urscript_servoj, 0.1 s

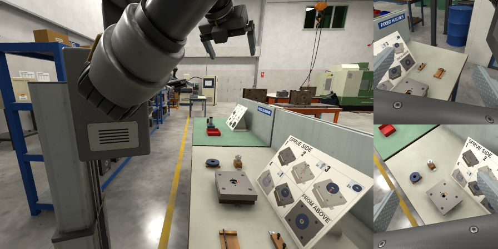R joints 135 47 -65 144 -71 14 -15, 381 -136 607, 60 55 -58, 68 -73 2, 110. L joints 14 60 35 135 -61 48 -101, 335 279 500, 13 -98 -16, -97 -9 -22, 110. Torso joints 872. Base. Camera 109 -620 515, 26 94 -23, 96 -27 0
servoj([2.3618, 0.8257, -1.1390, 2.5128, -1.2364, 0.2358, -0.2613]) # right
rq_move(0) # right
servoj([0.2443, 1.0470, 0.6030, 2.3526, -1.0691, 0.8413, -1.7698]) # left
rq_move(0) # left
set_torso([0.872])
set_base([0.000, 0.000, 0.0000])

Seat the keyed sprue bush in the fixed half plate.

servoj([2.3918, 0.8294, -1.1228, 2.5363, -1.2326, 0.2605, -0.2230]) # right
servoj([0.2265, 1.0353, 0.6617, 2.3828, -1.0695, 0.8584, -1.7355]) # left
set_base([0.027, 0.000, 0.0207])
